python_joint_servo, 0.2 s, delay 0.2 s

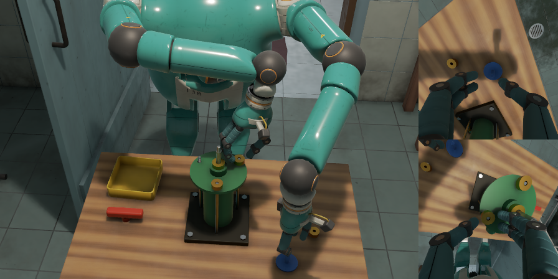R joints 135 24 -86 78 -76 97 -24, 478 64 212, 6 -22 -97, 26 -94 23, 33, tips 0 -25 145, 12 24 146, -12 24 146. L joints 125 42 -115 56 -59 75 -4, 639 178 84, -8 7 -99, 81 -58 -11, 35, tips 0 27 146, 12 -26 146, -12 -26 147. Torso joints 374. Base. Camera 1347 -26 1049, -74 1 -67, 3 100 -1
right.servo_j([2.361, 0.425, -1.494, 1.368, -1.320, 1.690, -0.421])
right.gripper.move(0.033)
right.move_thumb(0.000, -0.025, 0.145)
right.move_index(0.012, 0.024, 0.146)
right.move_middle(-0.012, 0.024, 0.146)
left.servo_j([2.186, 0.729, -2.003, 0.982, -1.027, 1.308, -0.067])
left.gripper.move(0.035)
left.move_thumb(0.000, 0.027, 0.146)
left.move_index(0.012, -0.026, 0.146)
left.move_middle(-0.012, -0.026, 0.147)
torso.move(0.374)
base.move(0.000, 0.000, 0.000)

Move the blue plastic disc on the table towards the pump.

right.servo_j([2.336, 0.431, -1.519, 1.228, -1.156, 1.679, 0.397])
right.gripper.move(0.032)
left.gripper.move(0.036)
left.move_thumb(0.000, 0.028, 0.145)
left.move_index(0.012, -0.025, 0.146)
